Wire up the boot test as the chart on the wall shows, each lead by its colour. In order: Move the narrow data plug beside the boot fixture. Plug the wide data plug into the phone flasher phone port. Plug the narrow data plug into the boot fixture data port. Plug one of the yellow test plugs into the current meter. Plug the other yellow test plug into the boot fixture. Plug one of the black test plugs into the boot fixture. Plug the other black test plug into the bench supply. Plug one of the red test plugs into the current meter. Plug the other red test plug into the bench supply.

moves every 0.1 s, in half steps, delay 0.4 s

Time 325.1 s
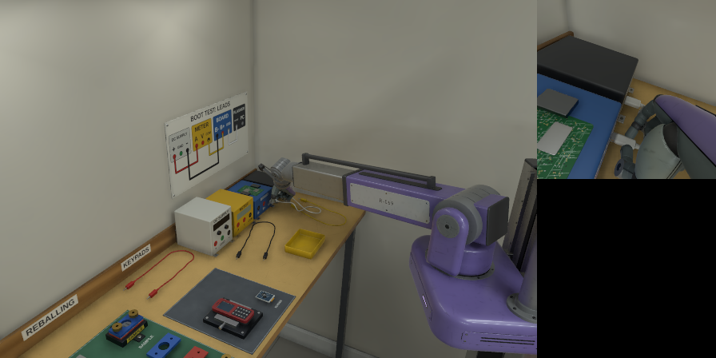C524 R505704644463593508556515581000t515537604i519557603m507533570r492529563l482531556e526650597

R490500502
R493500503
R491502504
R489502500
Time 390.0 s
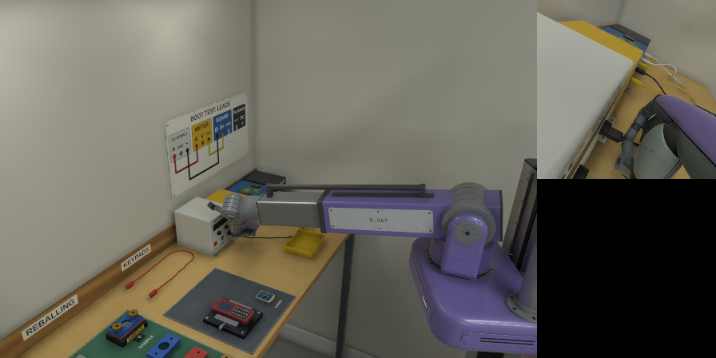C524 R473704578478597513551501586000t517542602i520554602m507534582r492530574l483531566e496651536

R487502505500502500500t508527474m500499496r500499496l500500498
R484502504m500499496r500499496l500501498
R483502506
R482502509i507477476m500500497r500500497l500501499
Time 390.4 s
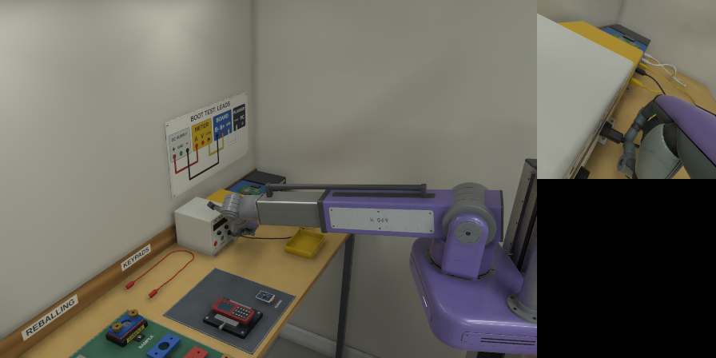C524 R473704578478597513552501586000t515542603i520553601m507532577r492529570l484530560e495651536

R482502509500500500500
R480504510
Rm500501498r500501497l501500500
hold
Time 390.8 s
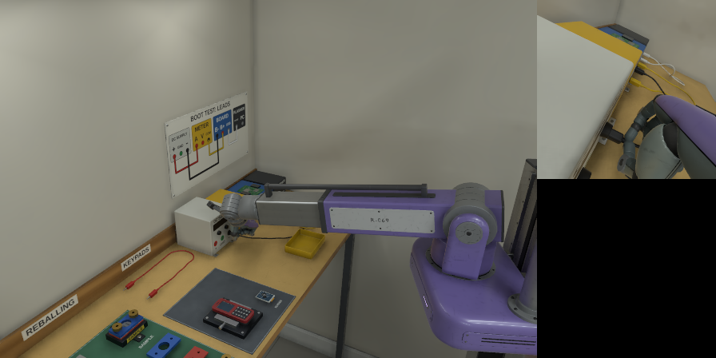C524 R473704578478597513553501585000t515542603i520553601m507531573r492528566l483531558e494652536

R479504508
hold
hold
hold
R482504509
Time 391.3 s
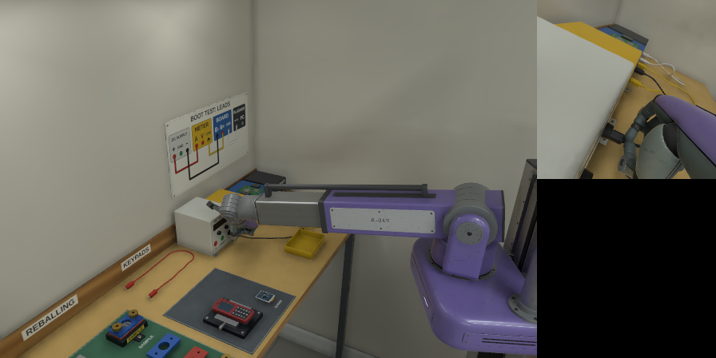C524 R472704578477596514554501584000t514543602i520554601m507533570r492529564l483531556e494652536

hold
hold
R490502506
R497502503500494500500
R501502502
R502502499
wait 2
R500500500
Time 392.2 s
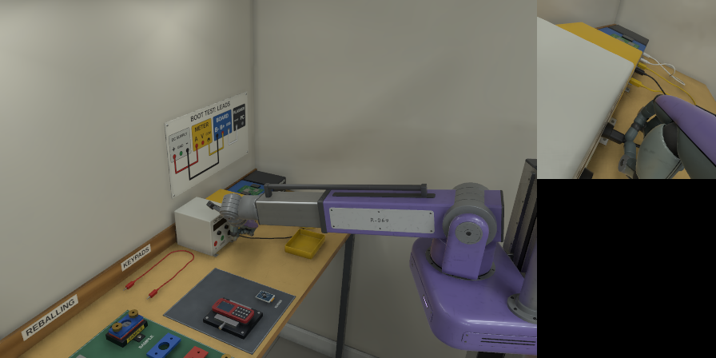C524 R473704578477596513552501586000t514542602i520554601m507533570r492529564l483531556e496651536

hold
Rt508526475
Rt507519484i505482485m500500503r499500502l500500502
Rt504505495i501496497m500501505r499501507l500500505
Rt503492501i499508503m500503514r499500509l500500511
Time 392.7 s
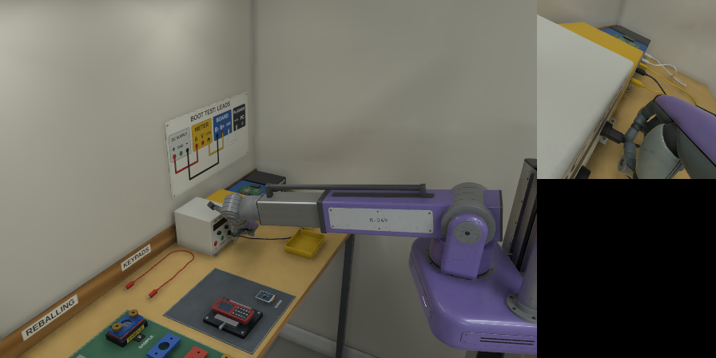C524 R473704578477596513551501586000t514542602i520554601m507533570r492529564l483531556e496651536

Rt503489502i498511503m500502509r499502510l499501512
Rt503489503i498512504r500502507
Rt501494501m499501503r500501503
Rt500499500i499501501r500501501
R504496499i500499500m500501503l500501502
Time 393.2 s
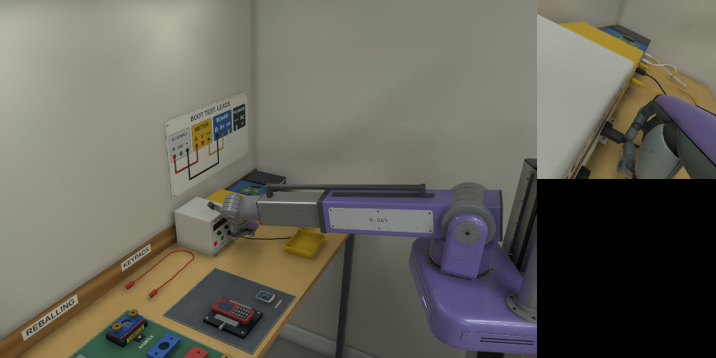C524 R473704578477596513551501586000t517537603i519559603m507534581r491529574l483531565e496651536

R508480493500496500500i500498500m500501503
R512462480500492500500t500498500i500501500
R509452456501482502500t500497500i500503500m500501502
R501450431503470503500t500497500
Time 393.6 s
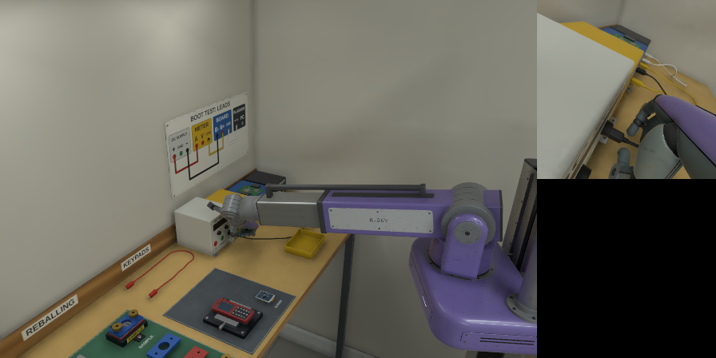C524 R473704578477596513551501586004t518531604i518565605m506535584r491531578l482532570e496651536

R486458413505456507500
R470470406503446507500
R457484405503440507500
R449492411501440508500
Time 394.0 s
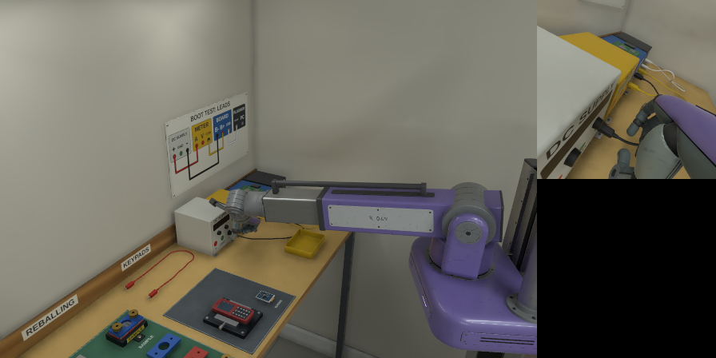C524 R474695569475596511540500592007t517529604i518567605m506536586r491532578l482532571e502644527

R442498415499440509500
R436502422499440509500
R430506428498440507500
R424510435497440508500
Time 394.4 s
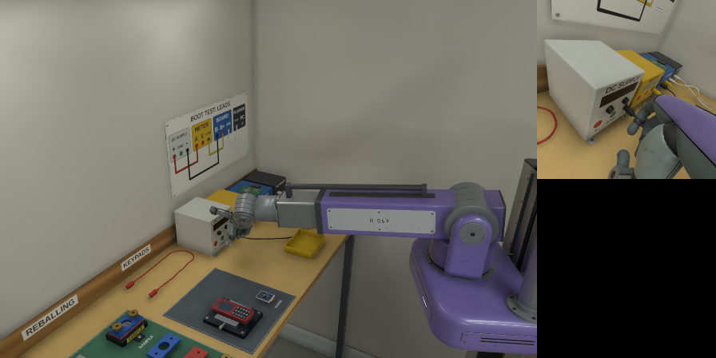C524 R465691549468595501500499600008t518528604i518567605m507536586r491532578l482532571e509642514

R416512438497440508500
R414514443496440506500
R409516447495438504500
R406516455493440505500
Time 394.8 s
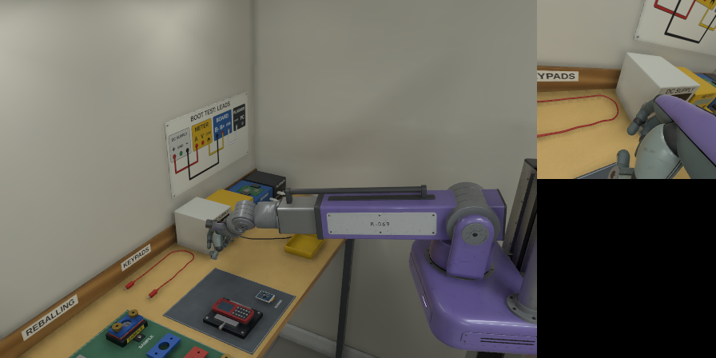C524 R450692533466593486459499591009t518528604i518567605m507536586r491532578l482532571e506644510

R410518462493448505500
R421518473494456502500
R442518482496468501500
R462514489496480501500
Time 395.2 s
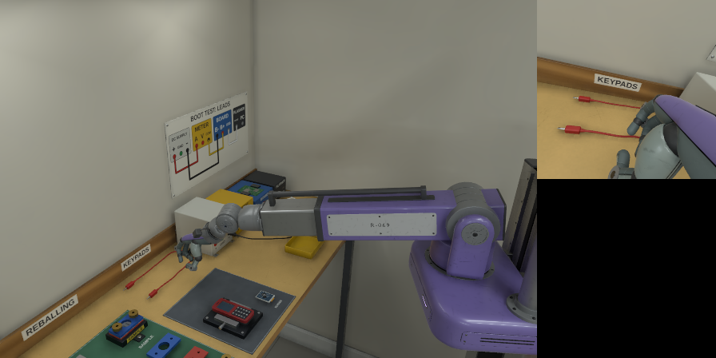C524 R432696521473592470424499565009t518528604i518567605m507536586r491532578l482532571e493647514

R483508496498490501500
R494502500
R501498502
hold
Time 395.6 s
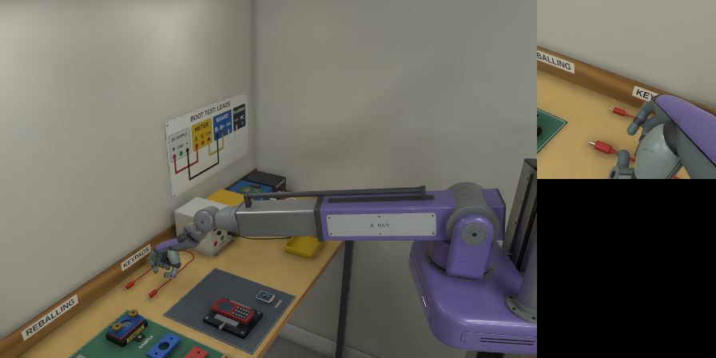C524 R419700516481591463411500546009t518528604i518567605m507536586r491532578l482532571e479651519

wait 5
R496512491
R490526480
R489538476
R490542478
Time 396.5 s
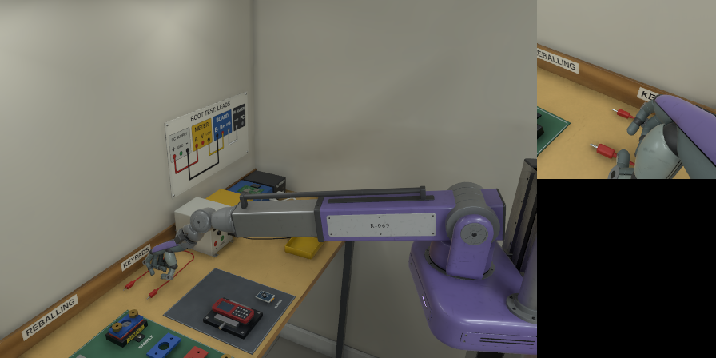C524 R418700516481591462410500544009t518528604i518567605m506536586r491532578l482532571e478652519

R494538485
R500530494
R502518499
hold
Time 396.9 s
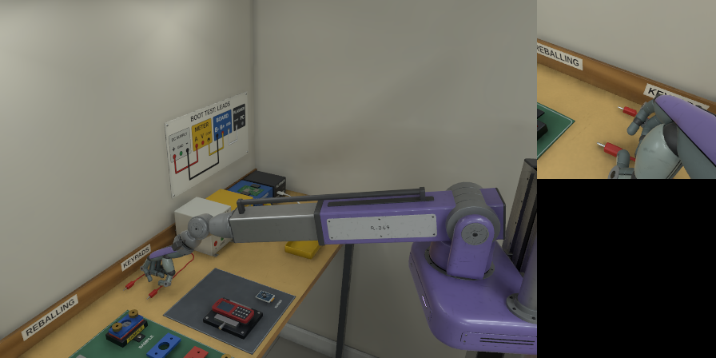C524 R416706512481591462410500544009t518528604i518567605m507536586r491532578l482532571e476658516

hold
Rt500504500i500497500
R503498501t500505500i500496500
Ri500496500
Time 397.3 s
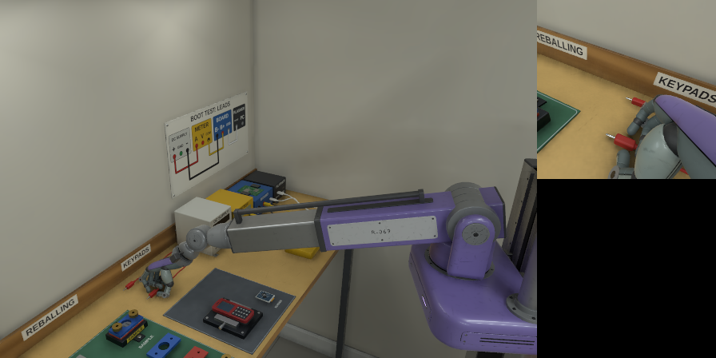C524 R415712511481591462410500544008t518528604i518567605m506536586r491532578l482532571e475662515

Ri501496500
Ri501495499
Rt500501500
Rt500502500i500495499
Rt500503500i500496499
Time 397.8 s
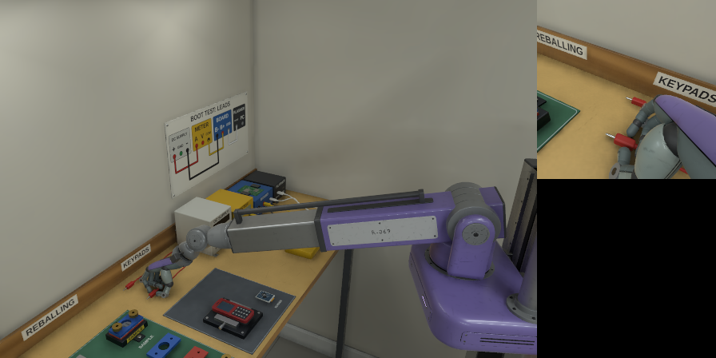C524 R416712511481591462410500544002t518533604i518563605m507536586r491532578l482532571e475662515

Rt500501499i500498499l501500500
Rt500506496i501494496m500499497r500499496l501500498
Rt501512493i502489493m500498496l502499496
Rm500498496r500499496
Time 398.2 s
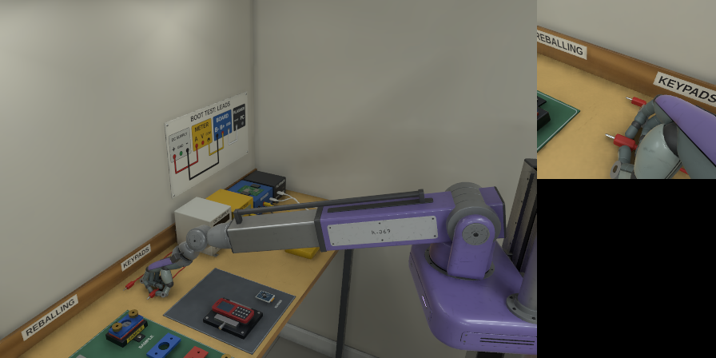C524 R416712511481591462410500544000t518534604i519559604m507536586r491532578l482532571e475662515

Rt501506497i501494497m500498496r500499496l502499496
Rt501504498i501496498m500498496r500499496l502499496
Rm500499496r500499496
Ri501495497m500499496r500499496l501499496
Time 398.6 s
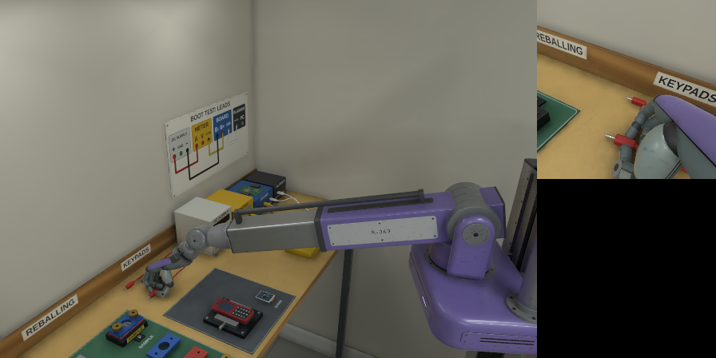C524 R416712511481591462410500544000t518536603i519557603m507535584r491531576l482532568e475662515

Rt500503497m500499496r500499496l501500496
R503492501m500499496r500499496
R503482501m500499496r500499496l500500498
R510474503500504500500m500499496r500499496l500500498
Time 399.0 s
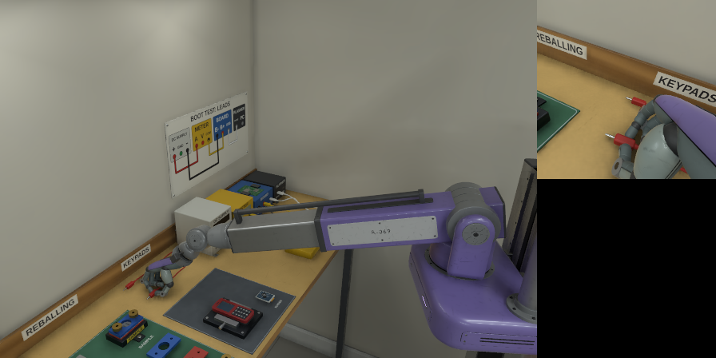C524 R416712511481591462410500544000t518536604i519558604m507533579r492530572l484530563e475662515

R521468505500512500500
R539460506502524499500m500500497r500500496l500501499
R555448509502534499500
R564440512504542499500t500504497i501494496m500501498
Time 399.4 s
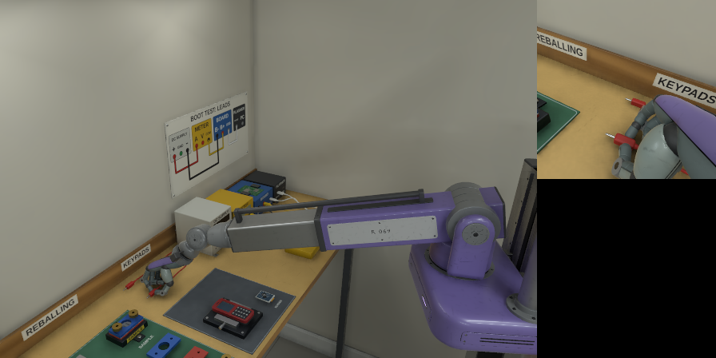C524 R416710511481591462410500544000t518536604i519558604m507532574r492529568l484530559e476659515

R570438516503544497500t500506496i502492495r500501497
R580448523503546497500t500507495i502491494
R589462537504548494500t500508494i502490494
R594478545504546494500t501510494i502489493
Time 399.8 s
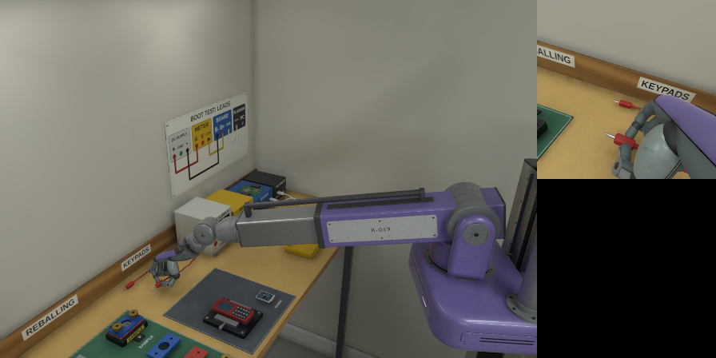C524 R424701513475591467420500561000t518536604i519558604m507532571r492528565l483531557e487650509

R597488553504546494500t501511493i502488492
R599494556503546492500
R597496557503546492500
R598498559503544492500
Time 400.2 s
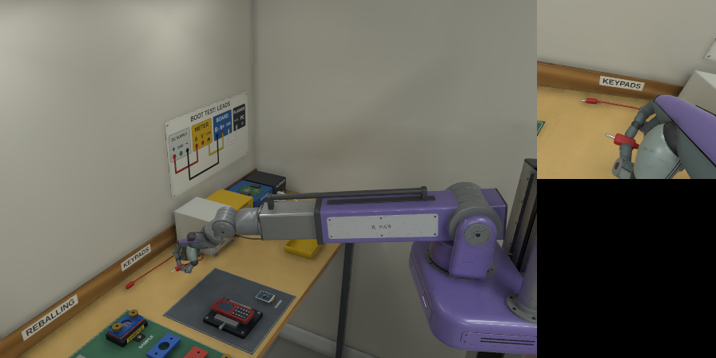C524 R441692519468593479445500583000t518537603i519558603m507533570r492529564l483531557e501643504

R596498562502542493500
R595498564502542493500
R593498569501542491500
R587500571501538491500
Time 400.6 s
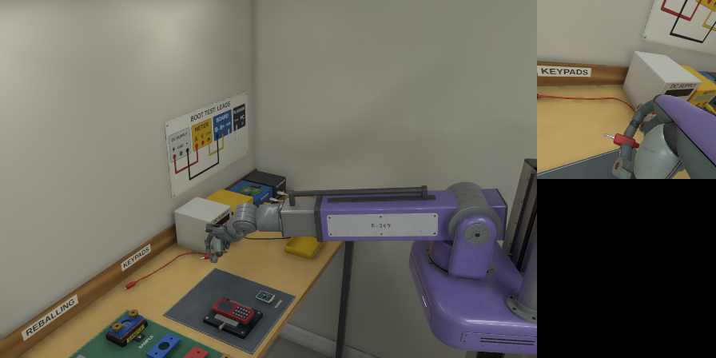C524 R461690531467594491474500597000t517537604i521558603m507533570r492529564l483531557e514641504

R585502577500536494500
R581504578500534494500
R580504581500534494500
R578504581500534494500t502511492i500488493
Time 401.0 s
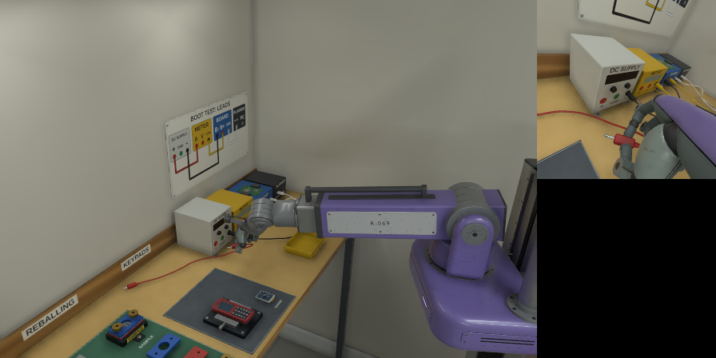C524 R480690544470595501503500600000t517537604i522558603m507533570r492529564l483531557e523640510

R578504581500532494500
R565506584501532497500
R540514587503530503500
R499522575505524509500
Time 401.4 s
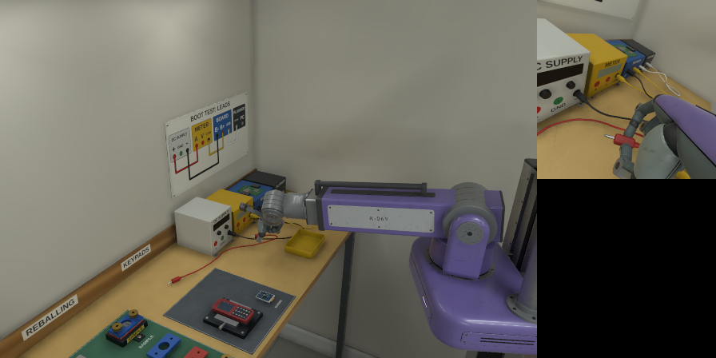C524 R497691561474596507527500596000t517537604i522558603m507533570r492529564l483531557e530640521

R456526553507512512500
R429528532510504515500
R421526522511500517500
R428524519508500514500
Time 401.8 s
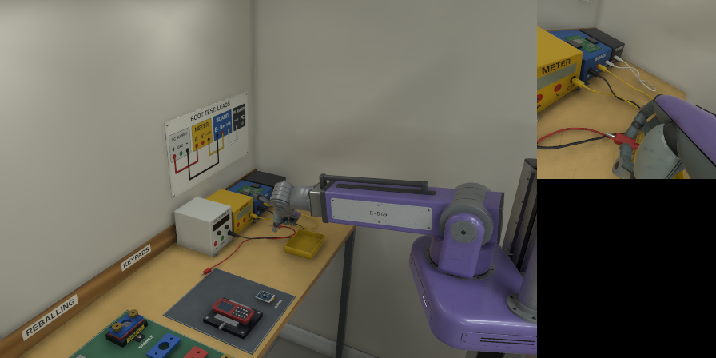C524 R508693578476596513547500588000t518537604i519558603m507533570r492529564l483531557e531643534

R439522519505500509500
R452520521
R464516518t501507495i501492496m500500499l501500500
R479510512t501503497i501496498
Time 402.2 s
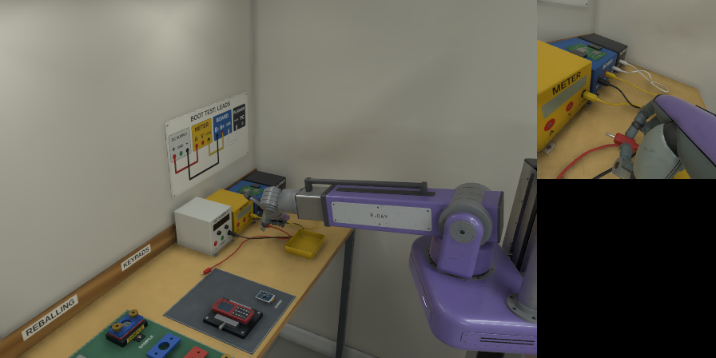C524 R494699585466592520550500587000t518537604i519558603m507533570r492529564l483531557e520650538

R491504505i501496498
R500500500501500502500
R502498499i501494497
hold
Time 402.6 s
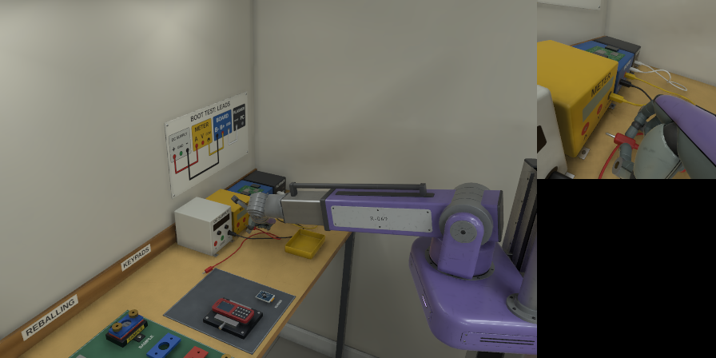C524 R484703589464591521550500587000t518537604i519558603m507533570r492529564l483531556e512653541

hold
hold
hold
hold
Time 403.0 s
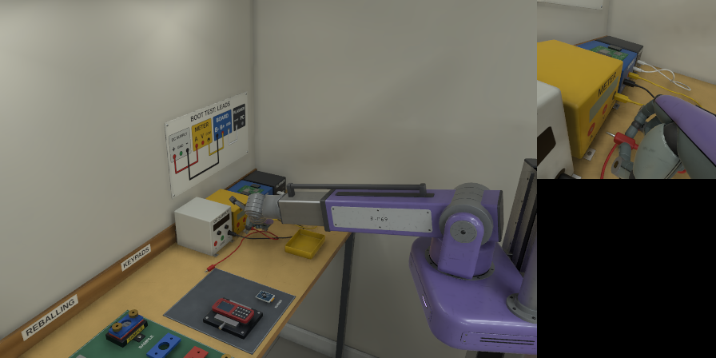C524 R483703590463591522550500587000t519537604i519559604m507533570r492529564l483531556e512654541

hold
hold
hold
hold
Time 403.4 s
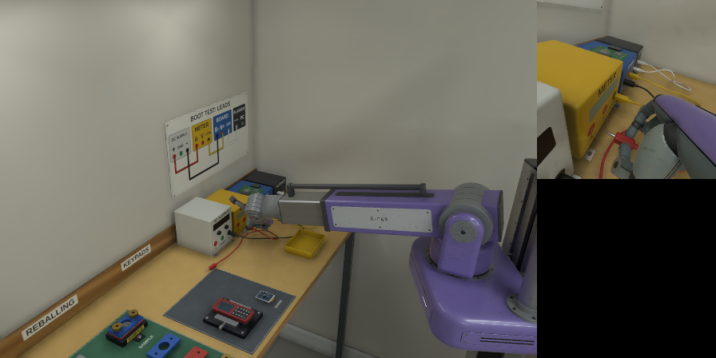C524 R483703590463590522550500587000t519536604i519559604m507533570r492529564l483531556e512654541

hold
hold
hold
hold
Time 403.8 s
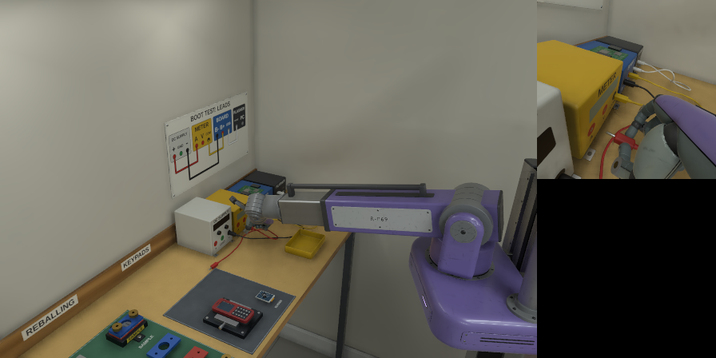C524 R483703590463591522550500587000t519536604i519559604m507533570r492529564l483531556e512654541

hold
hold
hold
hold
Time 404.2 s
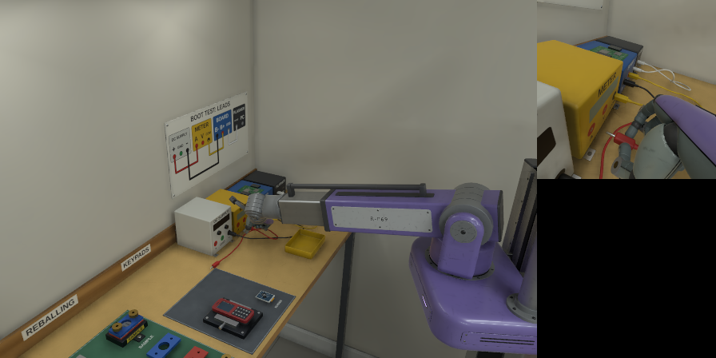C524 R483703590463591522550500587000t519536604i519559604m507533570r492529564l483531556e512654541

hold
Rt499503497
hold
hold
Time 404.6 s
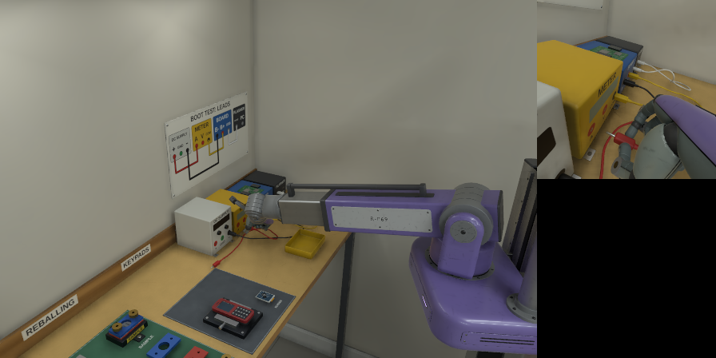C524 R483703590463591522550500587000t519536604i519559604m507533570r492529564l483531556e512654541

hold
hold
hold
R491500504500498500500
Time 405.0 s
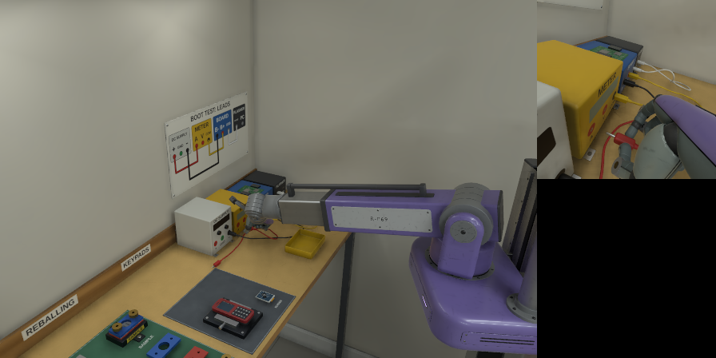C524 R483703590463591522550500587000t519537603i519559604m507533570r492529564l483531556e512654541

R481500507
R480500510503498501500
R484500508
R488500507
R490498506
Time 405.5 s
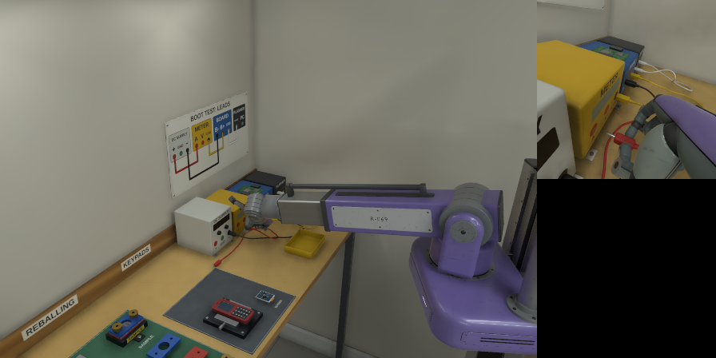C524 R481703590463591521549500587000t519537603i519559604m507533570r492529564l483531556e510654542

R493498505
R498498501
Ri501493496
Rt499503498i501494497
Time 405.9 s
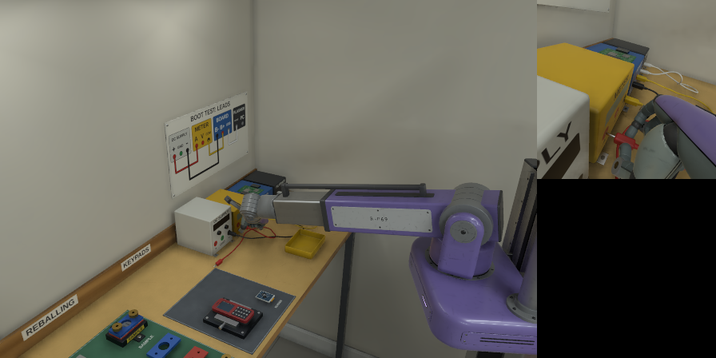C524 R478703592463590522549499587000t518537603i519559604m507533570r492529564l483531556e508654543

hold
hold
hold
R500500500
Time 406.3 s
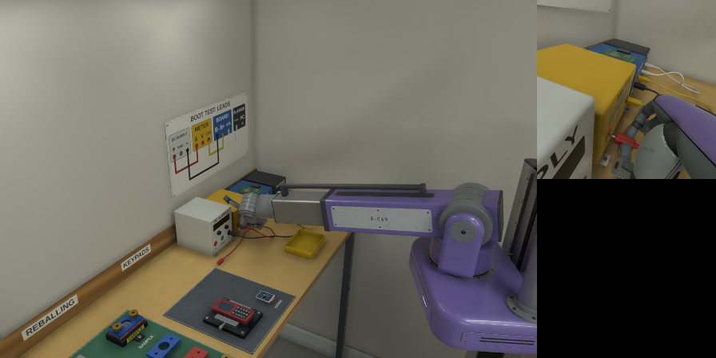C524 R478703592463590522549499587000t518537603i519559604m507533570r492529564l483531556e507654543

hold
hold
hold
R498498501t500507495i501490494m500500502l500500502
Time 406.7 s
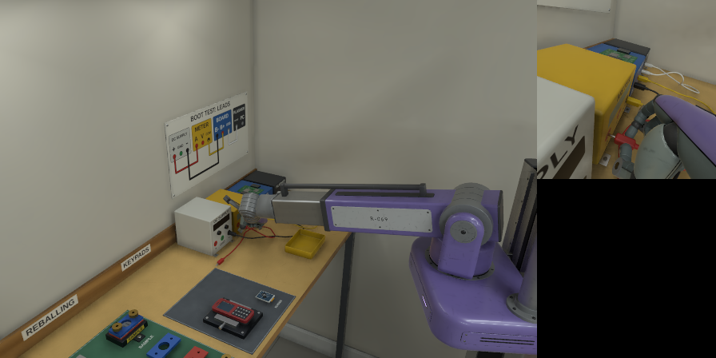C524 R478703592463590522549499587000t518537604i519559604m507533570r492529564l483531556e507654543

R494498502t501512492i503486491
R493500505t502514491i504484489m500500501
R491502505500502500500t502517488i504482487l501500501
R491504504t503520486i505481485m500500499
R490504502t504523483i506479482
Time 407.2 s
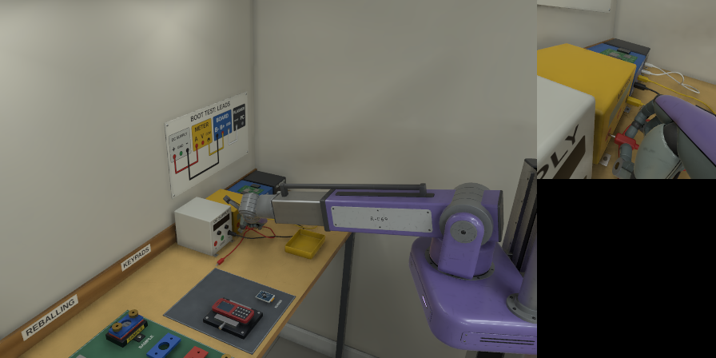C524 R478703592463590522549499587000t517537603i519558603m507532570r492529564l483531556e507654543

R487502501500502500500t504525480i506477479
R485498499t505527476i507475475l501500500
R484496502
R483498506499500498500
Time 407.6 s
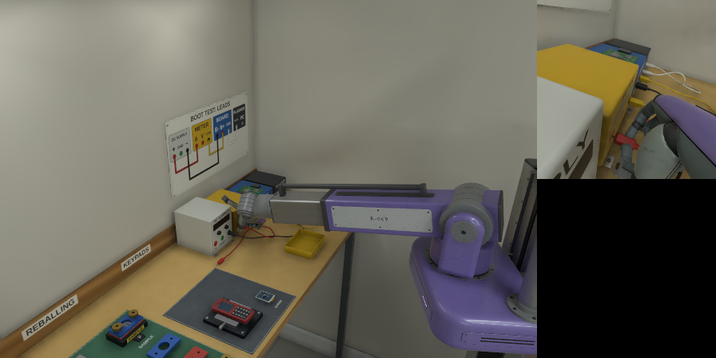C524 R476704593463590523550499587000t517537604i519558603m507532570r492529564l483531557e505655544

R486500508
R486504508500500500500
R485506506
R484506504500500500500
